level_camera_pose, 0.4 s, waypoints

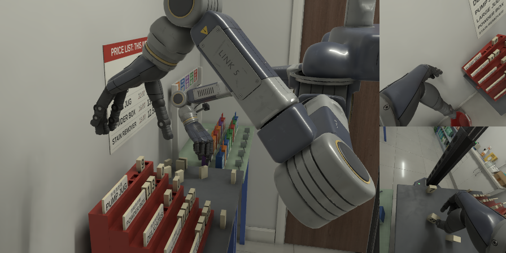R 52 530 1311, 1 100 0, 62 0 -78, 11, tips 15 28 125, 15 65 125, 6 43 74, -10 41 66, -22 39 60. L -93 199 628, 0 100 0, 92 0 -39, 96, tips 15 12 123, 21 -106 124, 4 -106 125, -13 -107 122, -28 -104 102. Base. Camera 610, 0 30 96, 100 0 0
R513632578501600500562500422011t500500500i500500500m500500500r500500500l500500500 L477550407500600500592500461096t500500500i500500500m500500500r500500500l500500500 B500500500

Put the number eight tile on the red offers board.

R513640577501600500562500422011
